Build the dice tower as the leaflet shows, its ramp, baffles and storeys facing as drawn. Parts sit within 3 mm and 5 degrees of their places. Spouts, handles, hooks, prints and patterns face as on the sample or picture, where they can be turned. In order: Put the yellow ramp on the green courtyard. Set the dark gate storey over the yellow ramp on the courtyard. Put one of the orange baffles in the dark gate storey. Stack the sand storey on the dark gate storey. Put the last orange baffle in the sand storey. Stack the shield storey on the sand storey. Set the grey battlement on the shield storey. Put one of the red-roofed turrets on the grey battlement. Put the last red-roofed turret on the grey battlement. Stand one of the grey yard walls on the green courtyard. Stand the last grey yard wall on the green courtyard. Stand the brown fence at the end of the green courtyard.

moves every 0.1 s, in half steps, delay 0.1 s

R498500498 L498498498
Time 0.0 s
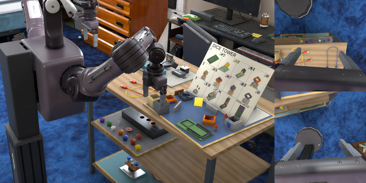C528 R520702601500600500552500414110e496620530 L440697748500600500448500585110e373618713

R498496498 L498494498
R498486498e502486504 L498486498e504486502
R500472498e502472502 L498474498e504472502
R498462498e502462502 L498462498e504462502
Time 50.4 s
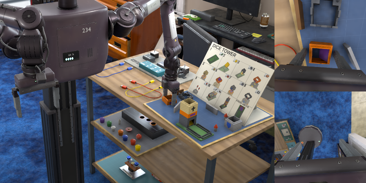C528 R425663515500600500415500447110e354581538 L547759705500600500542500409078e532616698

L498498500500500500500
hold
hold
hold
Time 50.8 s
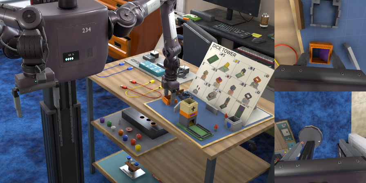C528 R425663515500600500415500447110e354581538 L547759705500600500542500409057e532616698

L498496500500502500500
L498480500500510500500
L500460498498520500500
L508448494498538500500
L516444484498556498500
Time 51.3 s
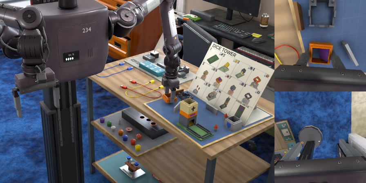C528 R425663515500600500415500447110e354581538 L547755705500600500535500406057e530612699

L522444478498564500500
L529446477498564500500
L529450473498564500500e494462484
L529450471498566500500e494464484
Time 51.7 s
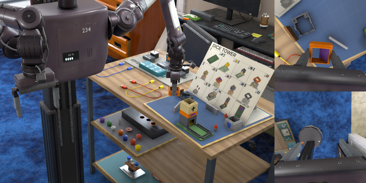C528 R425663515500600500415500447110e354581538 L552743700500600499489499401057e529601695

L527450469496566500500
L527452467496564502500
L527454463498564502500
L525454461498564500500
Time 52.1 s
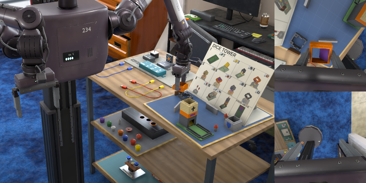C528 R425663515500600500415500447110e354581538 L559732693498600497442496418057e528593691

L523456458498564502500
L521458454498566502500
L517462452500566502500e503478474
L515466448500564502500
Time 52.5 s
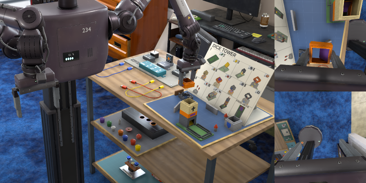C528 R425663515500600500415500447110e354581538 L564724685496600497413495451057e529586684

L511474444498564502500
L507482440498564502500
L503494438500564502500
L499506438500564502500
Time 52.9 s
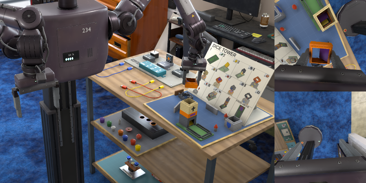C528 R425663515500600500415500447110e354581538 L568717671493600500400493506057e531583677

L493514440500564502500
L489516442500564502500
L487514446500560500500
L487516452500554500500
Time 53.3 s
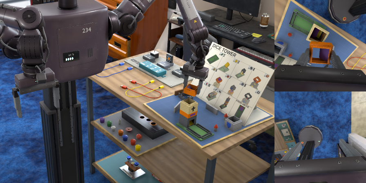C528 R425663515500600500415500447110e354581538 L567719659492600504412491548057e537584670

L487516464500542500500
L490512478500528500500
L494506490500514500500
L496502498
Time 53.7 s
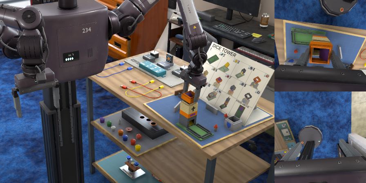C528 R425663515500600500415500447110e354581538 L565723648494600507438491578057e541586666

L498498500500500500500
hold
L498498502
L500504504
L502510506
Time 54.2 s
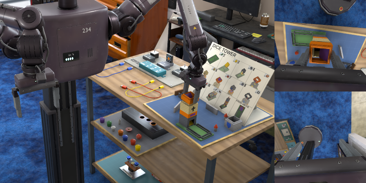C528 R425663515500600500415500447110e354581538 L565723648494600507439491579057e541587666

L502510504
L500508504
L494504506
L490500508
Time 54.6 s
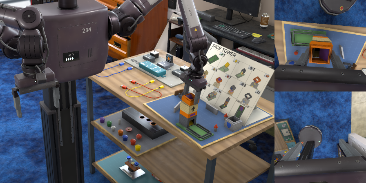C528 R425663515500600500415500447110e354581538 L566726649494600507439491579057e543589666

L492500504
L496502502498500498500
L498504500494500496500
L498504500490500494500
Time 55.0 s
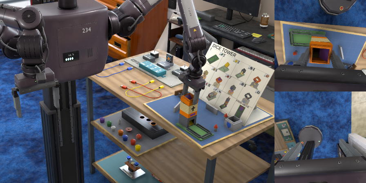C528 R425663515500600500415500447110e354581538 L565727650495600507439491579057e543589666

L500504500490500494500
L500504500492500494500
L498504500
hold
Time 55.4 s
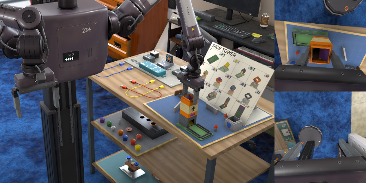C528 R425663515500600500415500447110e354581538 L565727649499600500439500579057e541588669

hold
L498502500500500500521
hold
hold
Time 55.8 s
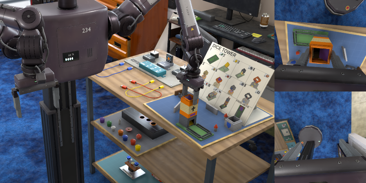C528 R425663515500600500415500447110e354581538 L565727649500600500439500579057e541588669

hold
hold
hold
hold
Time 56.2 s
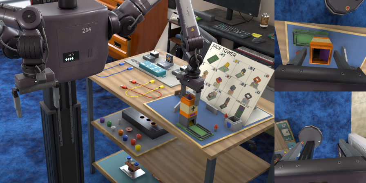C528 R425663515500600500415500447110e354581538 L565728649500600500439500579078e541589669

hold
L498486502
L498464502
L506452500500494502500
L520450498498482502500
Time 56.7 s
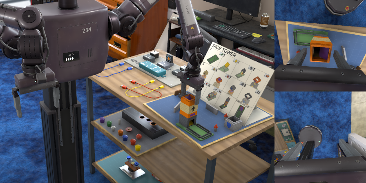C528 R425663515500600500415500447110e354581538 L565724650500600500439500579078e539585668

L544456497496468504500
L568466497494454506500
L584474496494446506500
L590480496494444504500
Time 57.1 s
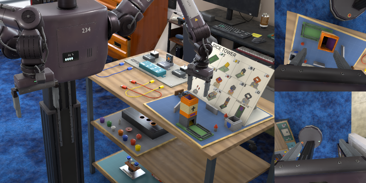C528 R425663515500600500415500447110e354581538 L575715649497600496422500562078e536583670

L590492496492444502500
L584512496492444502500
L580532496492444502500
L572550496492444500500
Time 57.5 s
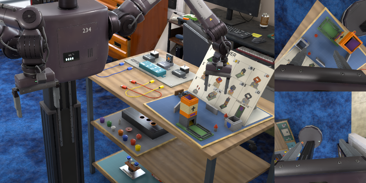C528 R425663515500600500415500447110e354581538 L595714647497599489403500523078e542592673

L566564497492444498500
L562570497492444496500
L554570497492446496500
L544568497494450496500
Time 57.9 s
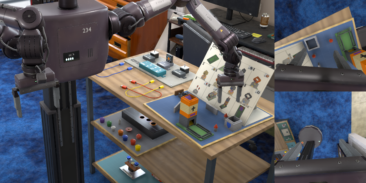C528 R425663515500600500415500447110e353581538 L610726646502599484401499485078e549612676

L530560499496458496500
L516548500496468496500
L506528502498480496500
L500508502
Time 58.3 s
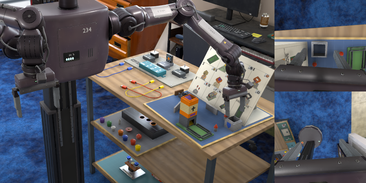C528 R425663515500600500415500447110e353581538 L619742646510598481414499449078e551630678

L496498500
hold
hold
hold
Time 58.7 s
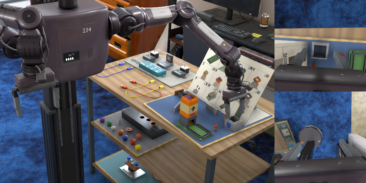C528 R425663515500600500415500447110e353581538 L619743646512597481416500446078e551631678

hold
L496496502
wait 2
L494514504
L494534506
L494544506
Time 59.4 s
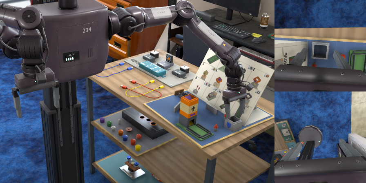C528 R425663515500600500415500447110e353581538 L620743646512597481416500446078e551632678

L496544504
L496538500
L496528498
L496514500
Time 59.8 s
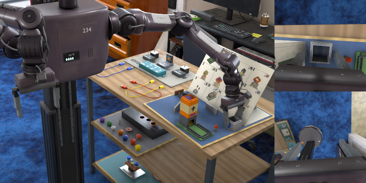C528 R425663515500600500415500447110e353581538 L619754647512597481416500446078e550644677

hold
hold
hold
L496498500500500500476
hold
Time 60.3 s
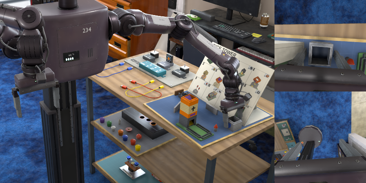C528 R425663515500600500415500447110e353581538 L619757647512597481416500446078e550647677

hold
L496496502
hold
hold
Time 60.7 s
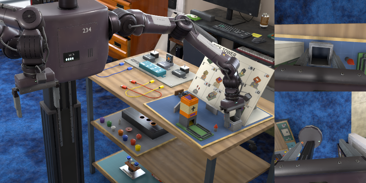C528 R425663515500600500415500447110e353581538 L619757647512598481416500446057e550647677

L496484502500494498500
L496460504500486498500
L492440504500476498500
Re506498498 L480430500500464498500e510382490
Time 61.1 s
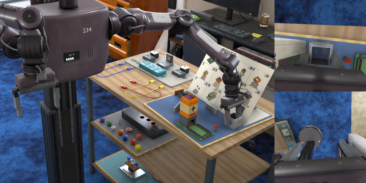C528 R425663515500600500415500447110e353581538 L619753647514597482419501442057e550641678

L468426497500456500500
L462418503502450498500
L452418505502444498500
L446420505502442500500
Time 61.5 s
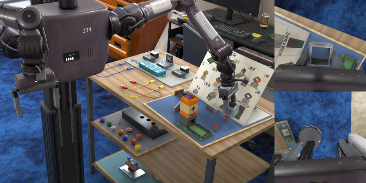C528 R425663515500600500415500447110e353581538 L612735647521597490446503416057e550614676

L442422505502444500500
L440424505504444500500
L434428505504444500500
L428436502504444502500
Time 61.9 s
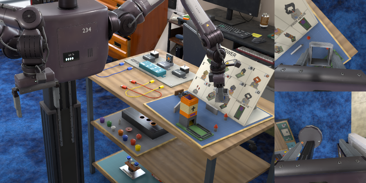C528 R425663515500600500415500447110e354581538 L600718648524597502487505401057e542596677

L422446502504442502500
L414470502504444502500
L410496502504446502500
L412514502502448502500
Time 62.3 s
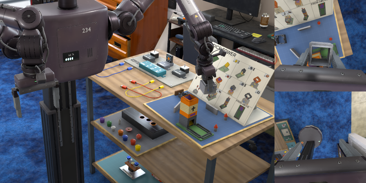C528 R425663515500600500415500447110e354581538 L582709649519597514530508405057e534587679

L424524500502452500500e514526508
L444526501502464502500e520532506
L462522501502476502500
L480512502500486500500
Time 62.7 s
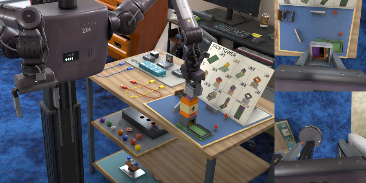C528 R425663515500600500415500447110e354581538 L567714649513597521558509419057e536591681

L492502500500496500500
hold
hold
hold
hold
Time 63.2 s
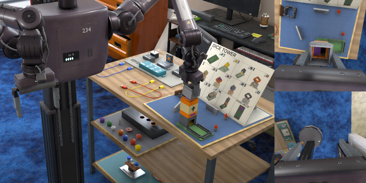C528 R425663515500600500415500447110e354581538 L566715649512597521561510421057e537593681

L500500502
hold
hold
L498500500
L496504500
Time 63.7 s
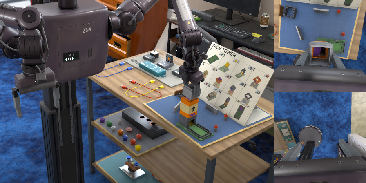C528 R425663515500600500415500447110e354581538 L566715649512597521561510421057e537593680

L496508500
L496510502
L498508502
L496502504
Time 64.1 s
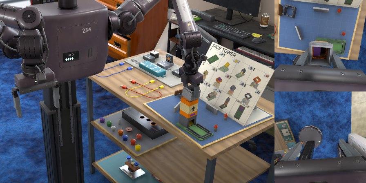C528 R425663515500600500415500447110e354581538 L566717649512597521561510421057e538594680

L492500508
L494502506498500498500
L496504502
L498504502494500496500
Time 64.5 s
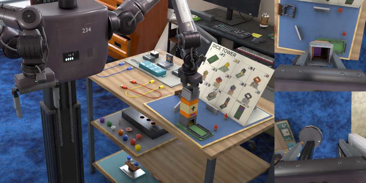C528 R425663515500600500415500447110e354581538 L565718650513597521561509421057e538594681

L498504502490500492500
L498502502492500492500
L498502500494500494500
L498502500
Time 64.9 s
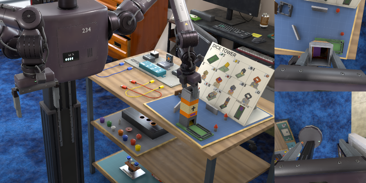C528 R425663515500600500415500447110e354581538 L565719650517597516561502421057e536592682

hold
hold
hold
L500500502500500498521
hold
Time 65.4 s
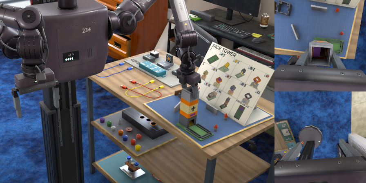C528 R425663515500600500415500447110e354581538 L565719650518597514561500421057e535592682

hold
hold
hold
hold
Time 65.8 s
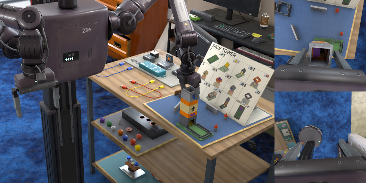C528 R425663515500600500415500447110e354581538 L565719650518597514561500421078e536592682

L496496500
L496476502
L498454502
L498444506498504502500
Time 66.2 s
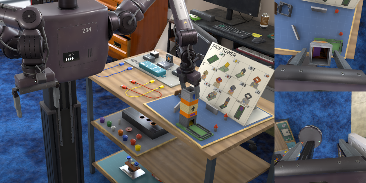C528 R425663515500600500415500447110e354581538 L565716650518597514561500421078e534590682

L498444516498512504500
L501452542496528506500
L503464568494544510500e421474534
L504472584494552512500e427486532
